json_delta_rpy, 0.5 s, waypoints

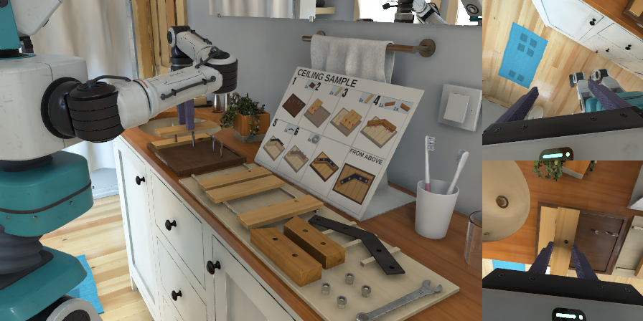R 535 -110 92, 0 0 -100, -57 -82 0, 49. L 290 300 223, 0 0 -100, 0 -100 0, 128. Base. Camera -497 -796 439, 84 41 -36, 43 -90 -1

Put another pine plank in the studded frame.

{"right": {"position": {"x": 0.1, "y": -0.1, "z": -6.8}, "grip": 0.30}}
